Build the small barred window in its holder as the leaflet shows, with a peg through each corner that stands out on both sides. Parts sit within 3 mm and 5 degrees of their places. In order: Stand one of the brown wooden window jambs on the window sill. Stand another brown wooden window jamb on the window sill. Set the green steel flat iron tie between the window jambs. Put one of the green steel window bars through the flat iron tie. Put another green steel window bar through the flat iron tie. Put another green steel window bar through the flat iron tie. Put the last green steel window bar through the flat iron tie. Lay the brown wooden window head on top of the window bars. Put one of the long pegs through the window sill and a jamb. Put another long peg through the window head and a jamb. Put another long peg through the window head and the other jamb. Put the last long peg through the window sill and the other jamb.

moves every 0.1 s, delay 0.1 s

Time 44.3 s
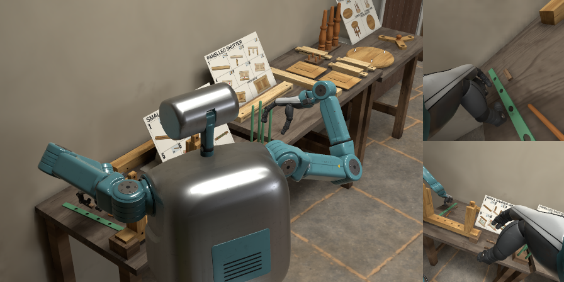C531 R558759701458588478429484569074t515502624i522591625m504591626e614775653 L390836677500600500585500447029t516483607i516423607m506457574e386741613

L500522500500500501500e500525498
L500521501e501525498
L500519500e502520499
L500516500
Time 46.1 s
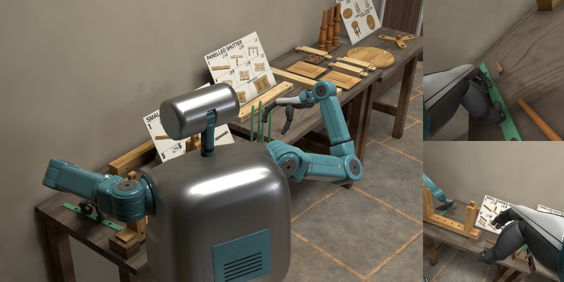C531 R558759701458588478429484569074t515502624i522591625m504591626e614775653 L391848678500600501585500447024t516480606i516426608m506457573e387754612

Lm500500497
Lm500500497
hold
Lm500500497
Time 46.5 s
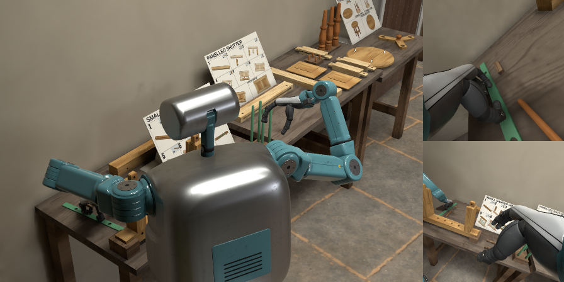C531 R558759701458588478429484569074t515502624i522591625m504591626e614775653 L391848678500600501585500447024t516479605i516426608m506457569e387754612

L499504500
L500492500
L501478501500499500500m500500497
L504465505500495500500
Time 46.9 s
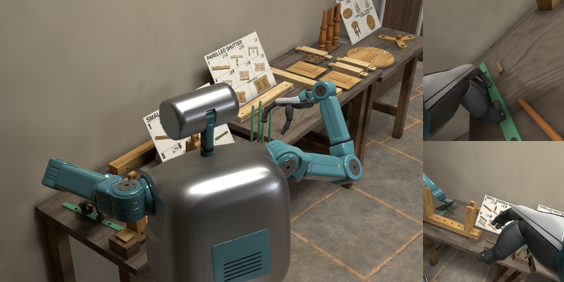C531 R558760702459588478429484569074t515502624i522591625m504591626e614775653 L391846678500600500585500447024t516480606i516426608m506457566e387753612

L508461507500490500500
L511464511500485500500m500499499
L513468513501482500500
L514470513501481500500
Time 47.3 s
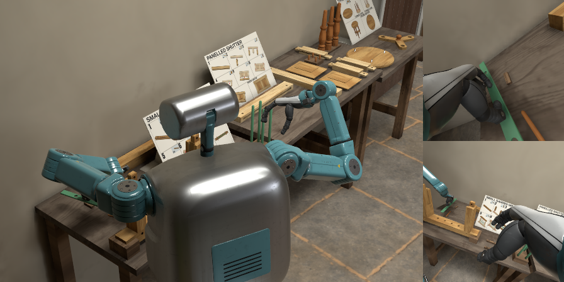C531 R558759702459588478429484569074t515502624i522591625m504591626e614775653 L394831681500600501593500462024t516480607i517426608m506456563e387746614

L514471513501481500500
L513470513500481500500
L513470513500481500500
L515468513500481499500
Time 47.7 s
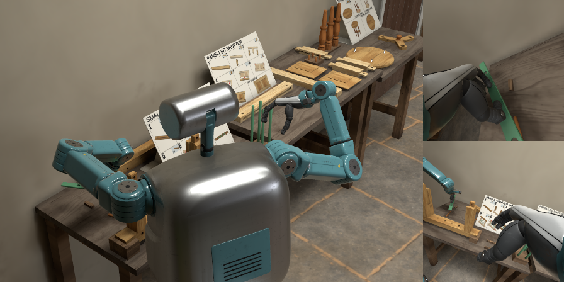C531 R558759702459588478429484569074t515502624i522591625m504591626e614775653 L399819687500600502599500489024t516480607i517426608m506456563e394743621

L517466512500481499500
L521462510499481500500
L525459509499481500500
L528455507498482499500
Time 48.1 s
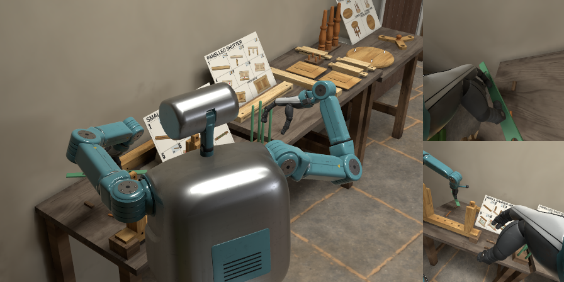C531 R558759702459588478429484569074t515502624i522591625m504591626e614775653 L407805691501600501599499517024t516480607i517426608m506456563e403738629

L529454505497484499500
L530453504497484499500e538476514
L532454503498484499500e540478513
L536457499499484498500e537479508
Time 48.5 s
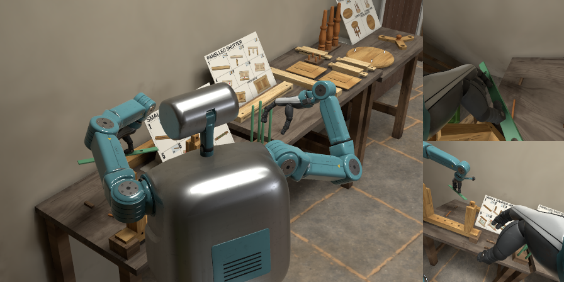C531 R558759702459588478429484569074t515502624i522591625m504591626e614775653 L420786693503600499592498540024t516480607i517426608m506456563e417731635

L540464492501484497500e530476504
Re500500500 L543472484503484497500e518472497
L545479479505485496500e506475494
L546482476505486496500e502478493
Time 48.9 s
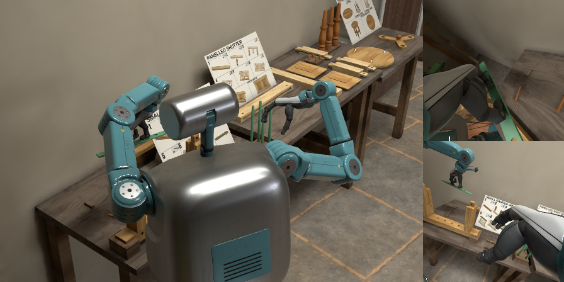C531 R558759702459588478429484569074t515502624i522591625m504591626e614775653 L437772689507600502580493560024t516480607i517426608m506456563e429721637

L546484476505486496500e501484494
L542486478505487496500
L536488481505489496500
L526491486503492497500
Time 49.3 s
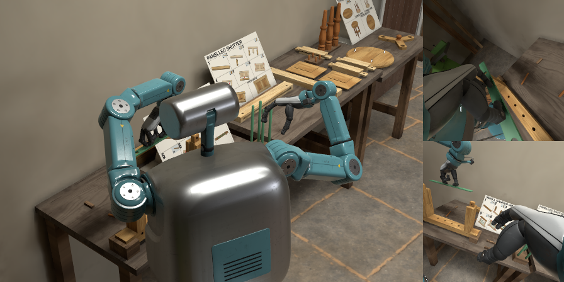C531 R558759701458588478429484569074t515502624i522591625m504591626e614775653 L455766681510599512566484573024t516480607i517426608m506456563e430713634

L517494491502495498500
L508498496501497499500
L502499498
hold
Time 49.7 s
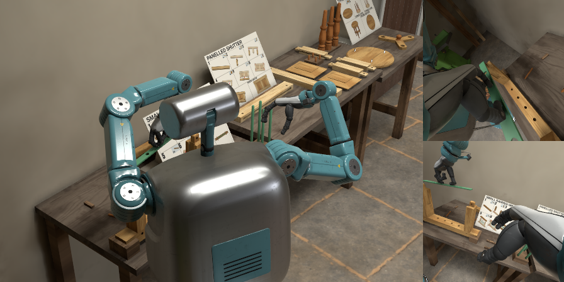C531 R558759702458588478429484569074t515502624i522591625m504591626e614775653 L462764678511598516561481577024t516480607i517426608m506456563e431711633

hold
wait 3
L501501500501500499500
L502503499502499499500e494505500
L501504499503499500500e492508501
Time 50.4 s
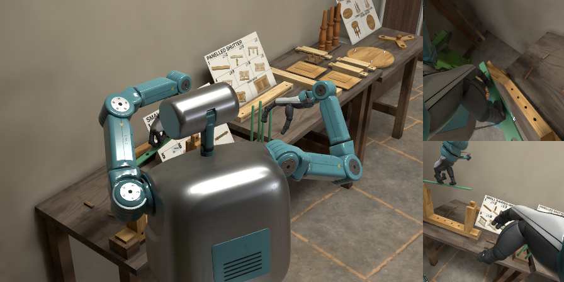C531 R558759702458588478429484569074t515502624i522591625m504591626e614775653 L462764677512598516561480577024t516480607i517426608m506456563e430711633

L500503499503499500500
hold
L501500499
hold
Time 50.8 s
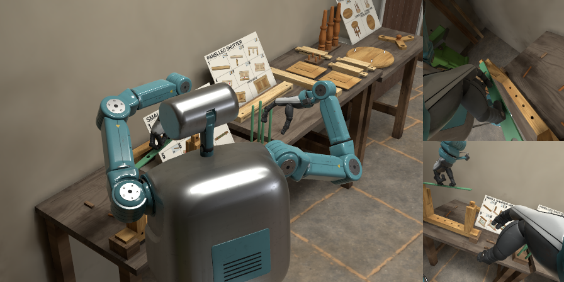C531 R558759701459588478429484569074t515502624i522591625m504591626e614775653 L462765677512597520560477577024t516480607i517426608m506456563e428713633

hold
hold
hold
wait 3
L500508499
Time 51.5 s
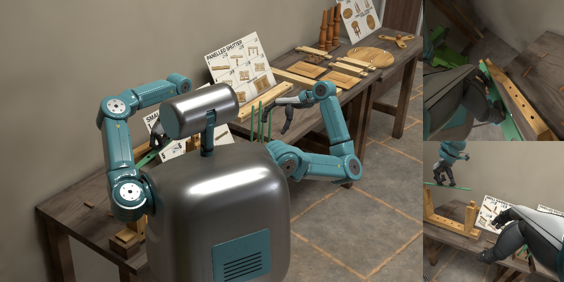C531 R558759702458588478429484569074t515502624i522591625m504591626e614775653 L462765677512597520560477577024t516480607i517426608m506456563e428713633

L500516499501500501500t500489496i501510496m500499499
L499522500
L500521500
L500519500e495515504
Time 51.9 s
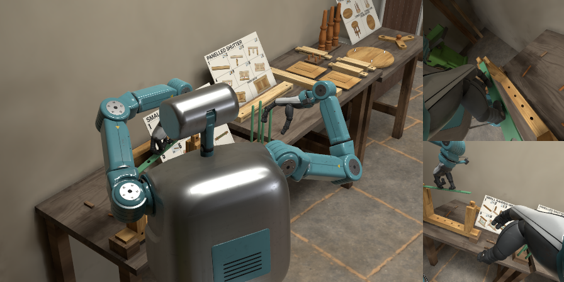C531 R558759702458588478429484569074t515502624i522591625m504591626e614775653 L462771677511597520560477577024t515479606i516426608m506455563e427715634

Re500500500 L500517499e495519505
L500516500
L500516500
L500516500
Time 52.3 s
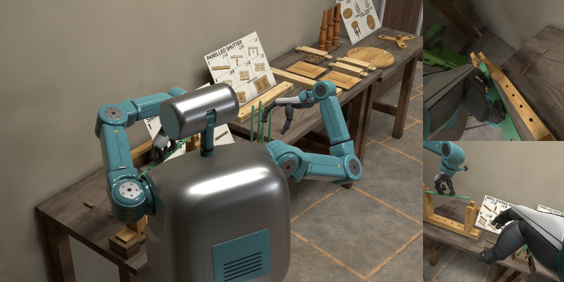C531 R558760702459588478429484569074t515502624i522591625m504591626e614775653 L462779677511597520560477577024t515479606i516426608m506455562e425722636

L500516499
L500516500e498514503
L500516500e496520503
L500516500e498517503
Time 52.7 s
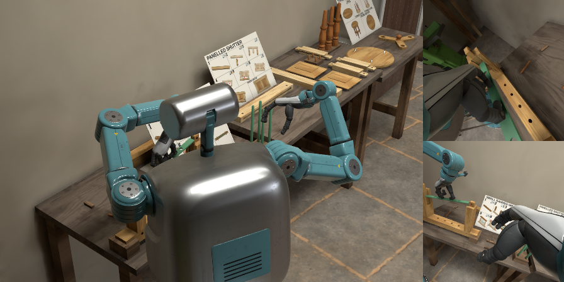C531 R558759701458588478429484569074t515502624i522591625m504591626e614775653 L462786677511597520560477577024t515479606i516426608m506455562e424726637

L500517500
L500519500
L500522499499500500500e499518502
L500520500497500502500e505521504
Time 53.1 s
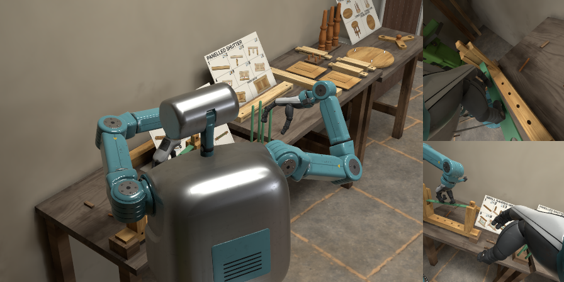C531 R558759702458588478429484569074t515502624i522591625m504591626e614775653 L462794677511597520560477577024t516479606i516426608m506455562e424733638

L501517500496500504500e510518504
L501514500495500505500e514512504
L501513500494500505500e517509504
L501511501494500505500
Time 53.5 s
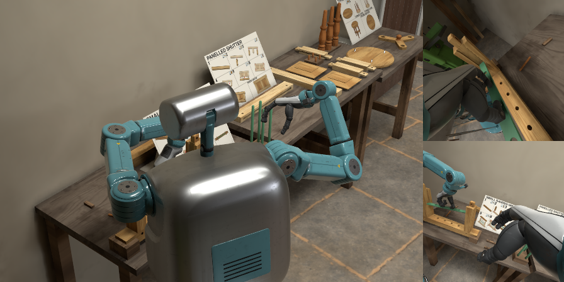C531 R558759702459588478429484569074t515502624i522591625m504591626e614775653 L462802677507599515560484578024t516479606i516426608m506455562e427740640

L501510501494501505500
L500508500496501504500
L500506500497500502500e507509501
hold
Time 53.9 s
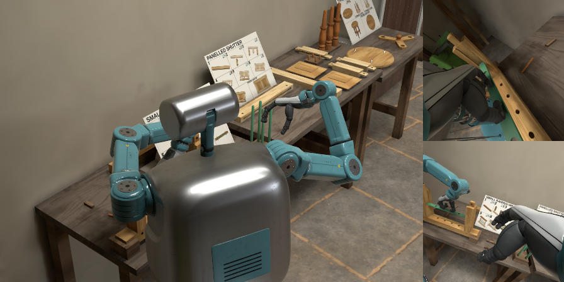C531 R558760702459588478429484569074t515502624i522591625m504591626e614775653 L462806677500600507561495579024t516479606i516426608m506455562e434743641

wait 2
L500501500t500495498i501506499
Lt500500499i500501500
L500500500500500500500t500501500i500499500
Lt500502500i500498500
Lt498503500i499497500
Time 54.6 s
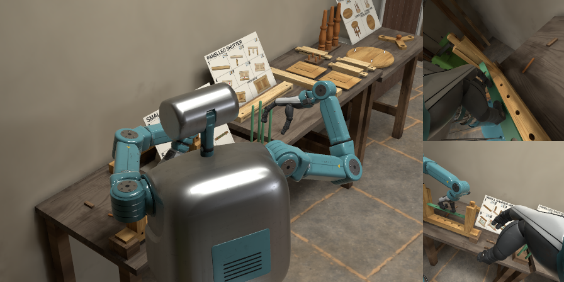C531 R558759701458588478429484569074t515502624i522591625m504591626e614775653 L462807677500600505561496579025t516480606i516426607m506455562e435745641

L500498500t499503500i499497500
L500492500t500502500i500497500
L500485500m500500501
L500481500i500500501m500501505
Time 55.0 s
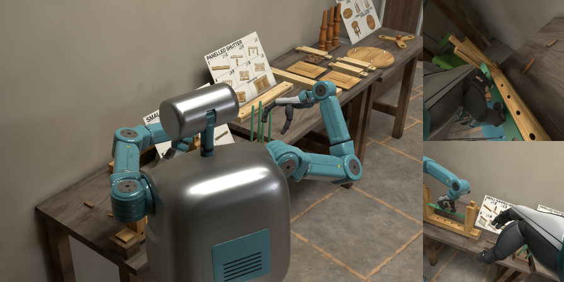C531 R558759701458588478429484569074t515502624i522591625m504591626e614775653 L462805677500600505561496579030t515483606i516422607m506455562e435744641

L500481500i500501500m500501506e500484500
L500484500m500500506e501484500
L500489500t501500500m500500506e501489500
Lm500501505e501495500
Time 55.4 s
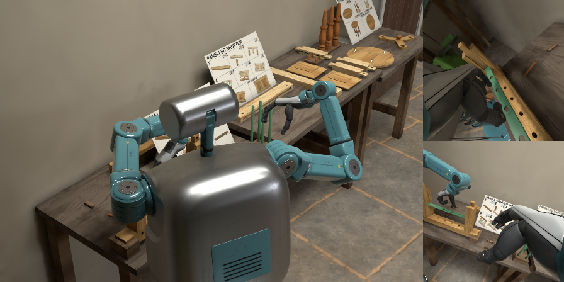C531 R558759701458588478429484569074t515502624i522591625m504591626e614775653 L462798677500600505561496579029t515483607i516423607m506455569e435739641

L499498500m500501504
hold
L500500500
hold
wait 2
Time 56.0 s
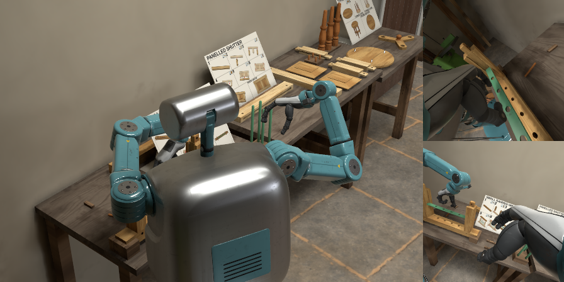C531 R558759701458588478429484569074t515502624i522591625m504591626e614775653 L462797677500600505561496579029t516483607i516423607m506456574e435737641

Ri500501500
Rt500497501i500504501m500503500
Rt500492500i501506501m501508500
Rt500488499i502511499m502512500
Rt500489498i502508499m502512500
Ri501507498
hold
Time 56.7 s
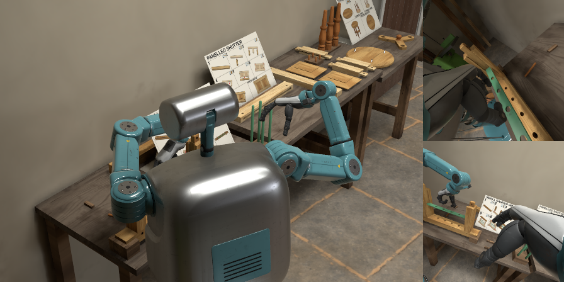C531 R558759701458588478429484569096t515490624i523602625m506602626e614775653 L462797677500600505561496579029t516483607i516423607m506456574e435737641

hold
hold
R499503506503499498500t500505502i500497500m500495500 L497497499500497499500
R497507512507498496500t500511502i500492500m500489500 L493493498500493497500
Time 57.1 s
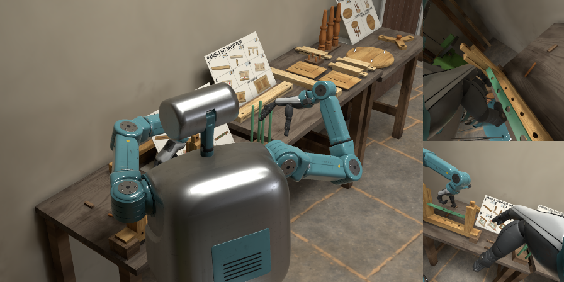C531 R558759701458588478429484569096t515488623i523601626m506606626e614775653 L462797677500600505561496579029t516483607i516423607m506456574e435737641

R495511519510498494500t500511501i501492499m500489499 L489488498501488496500
R493514523513497492500t500511500m500489499 L487486497501485495500
R493517527515497491500i500494499m500489500 L485484496501483494500
R493518528516496491500i500489500m500488501 L484483496501482493500
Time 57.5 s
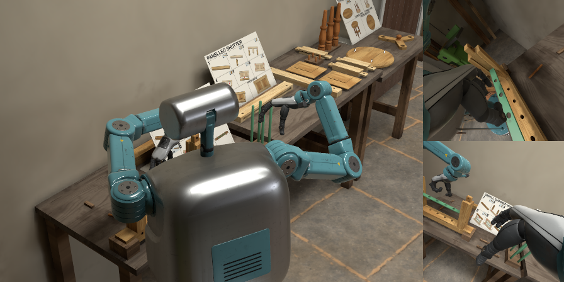C531 R556764709467594489426481564078t515499626i524592626m506593625e614773654 L458793676504600507548492587029t516483607i516423607m506456574e428735639

R494518529516496491500t500503498i500488500m500488500 L484482496502482493500e472489489
R496517528516496490500t500509500i500488500m500488500 L484482495502482493500e473488489
R498517528516496490500t500512500i500488500m500487500 L484482495501482493500
R499517528516496490500t500512500i500488500m500488500 L484483495501481493500
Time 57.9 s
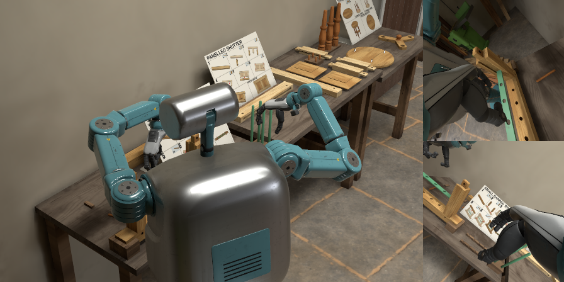C531 R554771722480598509419478555057t515507624i524579625m506578625e613772656 L452785674511599511523486596029t516483607i516423607m506456574e417731635

R500517528516496490500t500510500i500495500m500494500 L484483496501481493500
R501516528516495490500t500510500i500495500m500496500 L484483495501482494500
R502516528515495489500t500503500i500499500m500499500 L485482495501482493500
R502516528515496489500t501506499i499494499m500495499 L485482495501482493500
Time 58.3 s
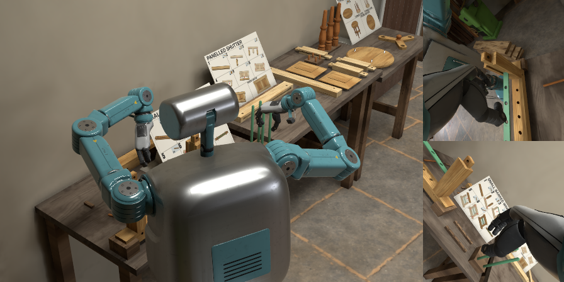C531 R555778734492595530413479544033t515520625i524569626m506568626e612771658 L445778673517597517495483599029t516483607i516423607m506456574e406729629

R501516528515496489500t500502500i500499500m500499500 L484483495501482493500
R500516528515496489500t500502500i500499500m500499500 L484484494501482494500
R498516528515497489500t501510498i500497499m500497498 L484485494501481494500
R496516528515497489500t500502500i500501500m500501500 L484486494501481493500
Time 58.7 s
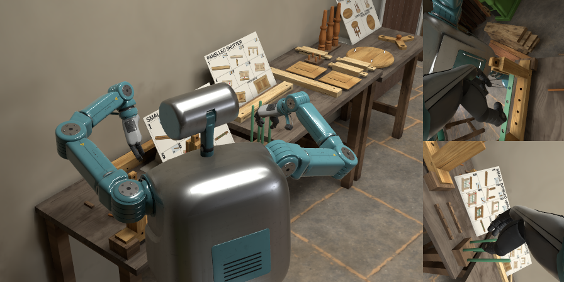C531 R556785747505587549407485535026t515524624i524565625m506565625e610772661 L439771671521595524468483593029t516483607i516423607m506456574e396728621

R495516528514497488500t500501500 L484487493501482493500
R495516528514497488500m500503501 L484488493500482494500
R495514524512498490500 L484489492500481494500
R495511519510499493500 L484491492500481494500
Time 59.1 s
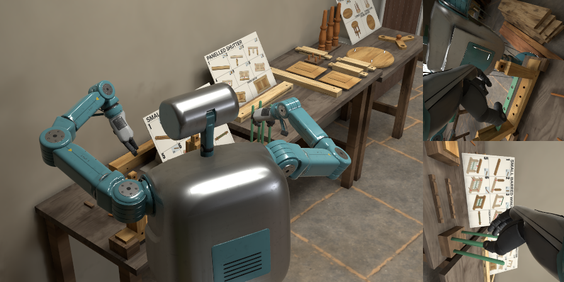C531 R554791759516573566404495529023t515528624i524566625m506566625e606775664 L433765668522593531443486581029t516483607i516423607m506456574e387728611

R496507513507499495500 L483492491499482493500
R498505508504499497500 L483493490499482494500
L484494490499481494500
R500501501 L484495489499481494500
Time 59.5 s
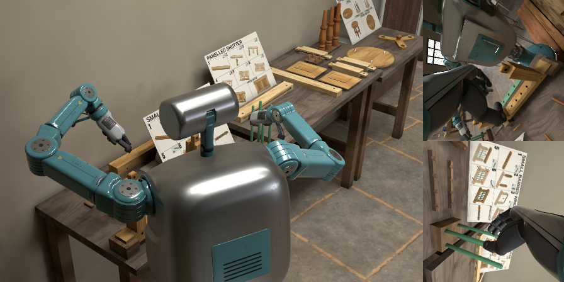C531 R553794766520565574404500527024t515527624i524566625m506566625e602778666 L426761665521591536422493562029t516483607i516423607m506456574e380729600

L483496489498482494500
L483498488498482494500
L483499488498482494500
L482500487498481494500
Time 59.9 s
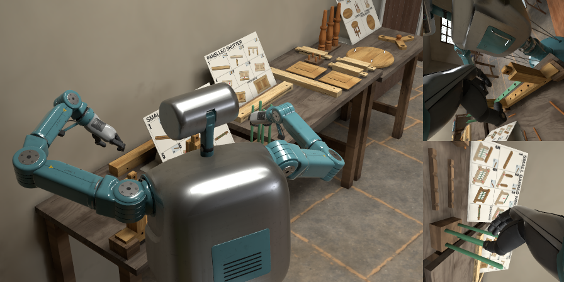C531 R553795766520564574404500526024t515527624i524566625m506566625e602778666 L419760660518590539408501539029t516483607i516423607m506456574e374731587

L482500487498481494500
L483500487498482494500
L483500488497482494500
L483500488497482494500
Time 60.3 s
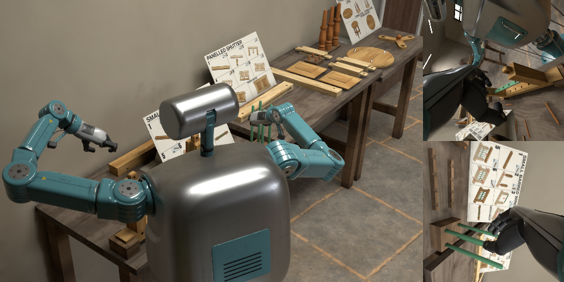C531 R553795766520564574404500526024t515527624i524566625m506566625e602778666 L411760655515590541401510513029t516483607i516423607m506456574e371734574

L483500487498481494500
L483500487498481494500
L484500487498482494500
L484500487498482494500
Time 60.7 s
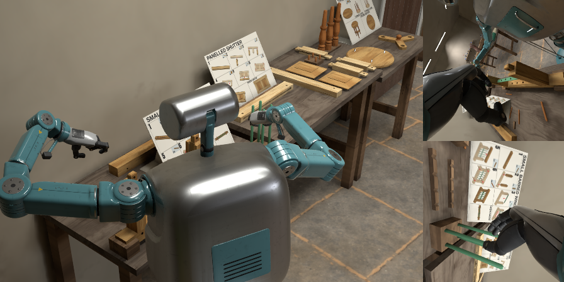C531 R553795766520564574404500526024t515527624i524566625m506566625e602778666 L404759650511590542403519486029t516483607i516423607m506456574e371736561

L485500486498482494500
L485500485498481494500
L486500485499481494500
L487500485499482494500
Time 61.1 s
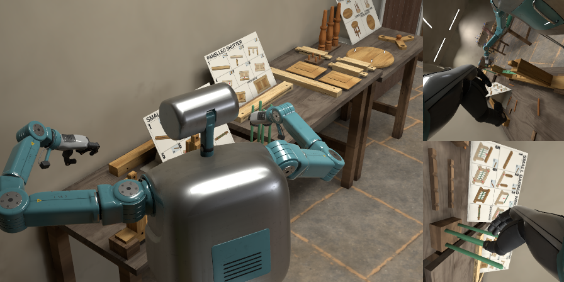C531 R553795766520564574404500526024t515527624i524566625m506566625e602778666 L397760644508590542412526460029t516483607i516423607m506456574e373739548

L488500485499482494500
L488500485499481494500
L488500484500481494500
L489500484500482494500e512508473
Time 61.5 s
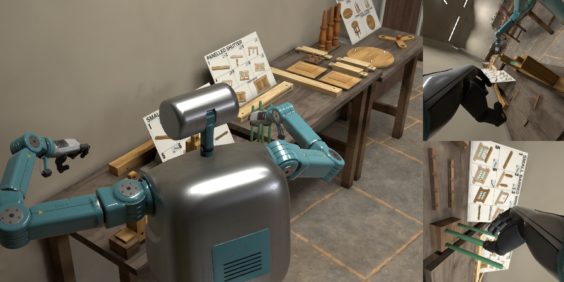C531 R553795766520564574404500527024t515527624i524566625m506566625e602778666 L392760637505590542429533438029t516483607i516423607m506456574e377741536

L489500483500482494500e513509474
L490500483500481494500e515510475
L491500483500481494500
L492500483500481494500
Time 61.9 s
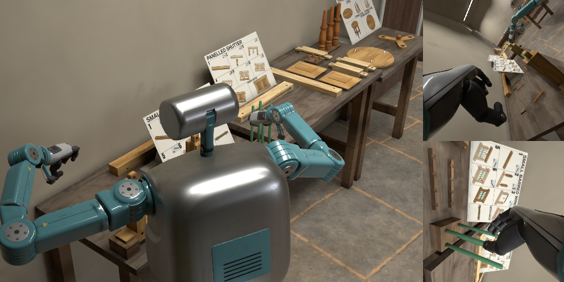C531 R553794766520564574404500527024t515527624i524566625m506566625e602778666 L387759631501590543451538422029t516483607i516423607m506456574e383745525

L491500483500482494500
L491500482500482494500
L492500482500481494500
L492500482500481494500e520504480
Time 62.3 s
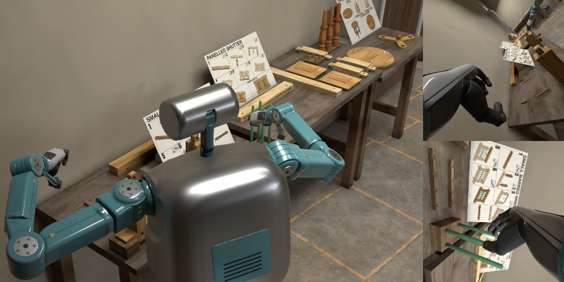C531 R553795766520564574404500527024t515527624i524566625m506566625e602778666 L383759623497590543477542412029t516483607i516423607m506456574e391747515

L492500483501482495500e520500483
R500500500 L492500484501483495500e522485482
L493501487500486495500e524463480
L495500490500489496500e523450486
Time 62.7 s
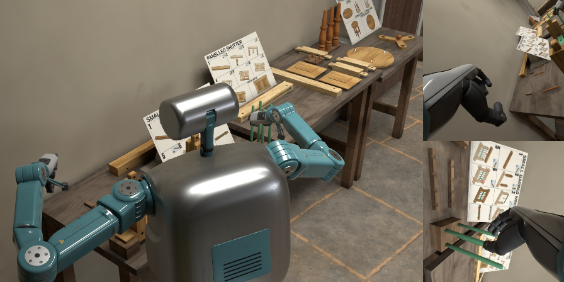C531 R553795766520564574404500527024t515527624i524566625m506566625e602778666 L380759616493590543504543410029t516483607i516423607m506456574e399745507

L497500494500493498500e518456493
L498500496500495499500e513470497
Le507485499
hold
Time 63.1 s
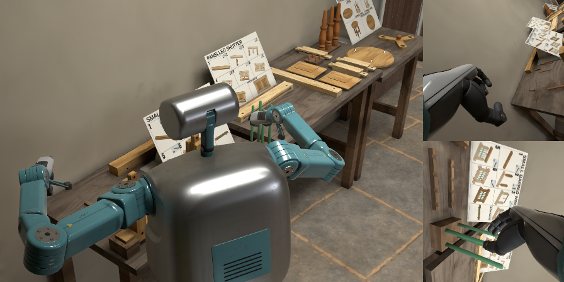C531 R553795766520564574404500527024t515527624i524566625m506566625e602778666 L378760613492590542517543411029t516483607i516423607m506456574e407728503

hold
hold
L500500500
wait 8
R502507508
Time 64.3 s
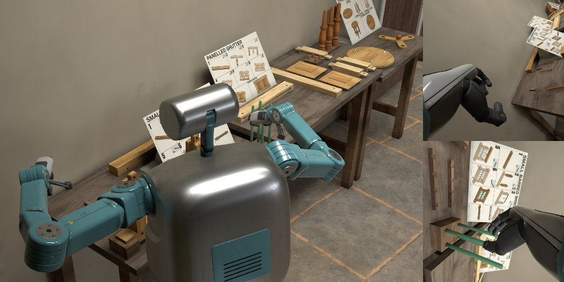C531 R553795766520564574404500527024t515527624i524566625m506566625e602778666 L378759613492590542517543411029t516483607i516423607m506456574e408727503

R504514516501500499500
R505517519 L500500500
R505516518
R504513514
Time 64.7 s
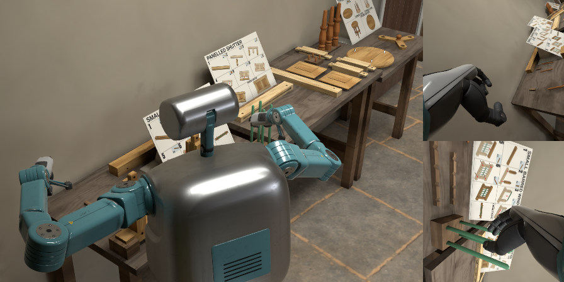C531 R554799771521564574404500527024t515527624i524566625m506566625e599779668 L378759613492590542517543411029t516483607i516423607m506456574e408727503

R503510511
R501505506
hold
R500500500
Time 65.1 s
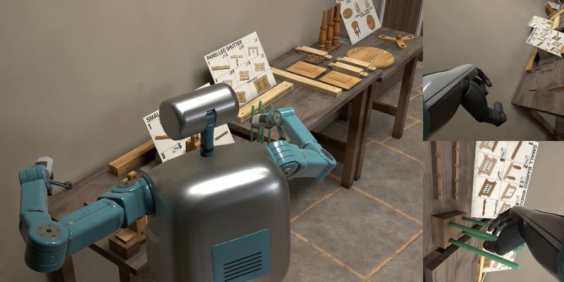C531 R555803776521564574404500526024t515527624i524566625m506566625e595780670 L378759613492590542517543411029t516483607i516423607m506456574e408727503

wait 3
Rt500502500i500498500m500497500
Rt500504500i500495500m500495500
Rt500504500m500495500
Rt500504500i500495500m500495500
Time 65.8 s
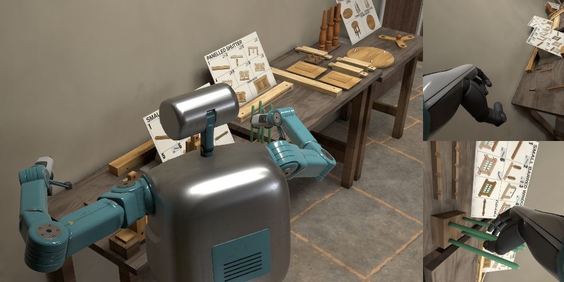C531 R555803776521564574404500527020t516529624i524564625m506564625e595780670 L378759613492590542517543411029t516483607i516423607m506456574e408727503

Rt500503500i500495500m500495500
Rt500503500i500495500m500495500
Rt499503500i500495500m500495500
Rt499504500i500495500m500495500
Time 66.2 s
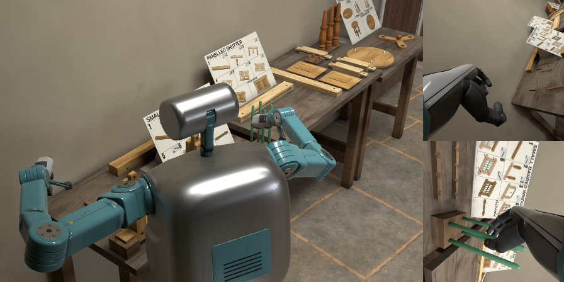C531 R555803776521564574404500527010t516533624i524558626m506558625e595780670 L378759613492590542517543411029t516483607i516423607m506456574e408727503

Rt500501499i500499499m500499499
Rt501506498i499498498m500498498
Rt501511496i499496498m500496497
Rt501512497
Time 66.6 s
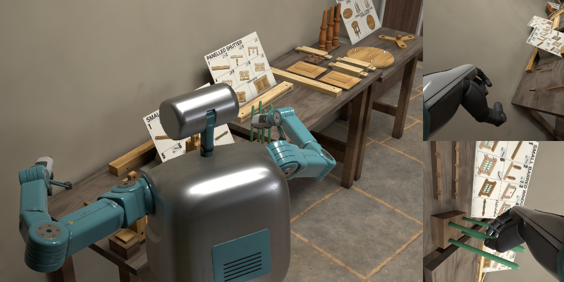C531 R555803776521564574404500527008t515533624i524556625m506556625e595780670 L378759613492590542517543411029t516483607i516423607m506456574e408727503

Ri499495499m499495498
Rt501510497i499494498
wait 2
R500490500
R500479500
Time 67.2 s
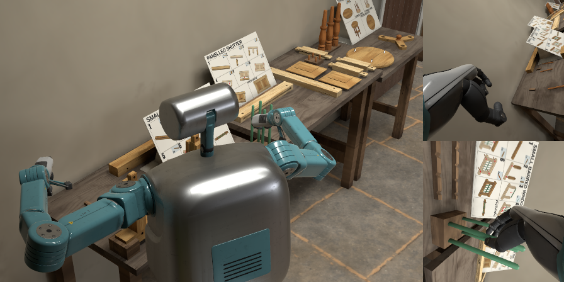C531 R555803776521564574404500527006t516535624i524556625m506556625e595780670 L378759613492590542517543411029t516483607i516423607m506456574e408727503

R500470500
R498469497
R493470488499497500500
R485471477497492500500
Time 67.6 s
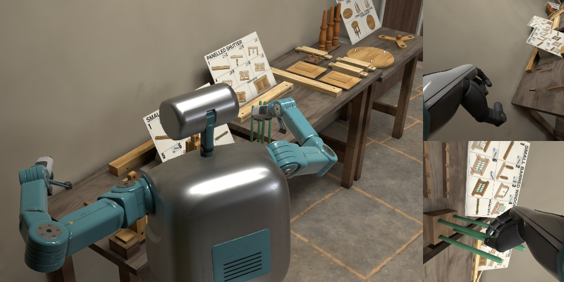C531 R555792775520564574403500526006t516535624i524556625m506555625e597777672 L378759613492590542517543411029t516483607i516423607m506456574e408727503

R478474466495488501500
R473477459494486501500
R471480456494486501500
R470481455493485501500e505495498
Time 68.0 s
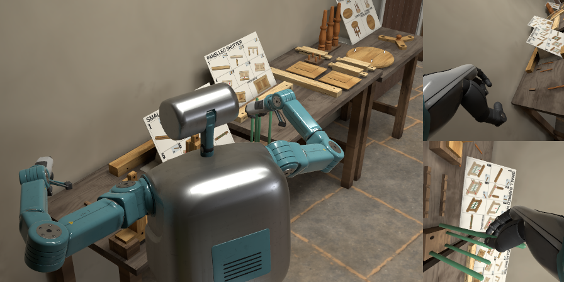C531 R545782760508569572400501510005t516535624i524556625m506555625e601772671 L378759613492590542517543411029t516483607i516423607m506456574e408727503

R470481455493485501500
R470480455493485502500
R470480455493485502500
R470480456493484502500
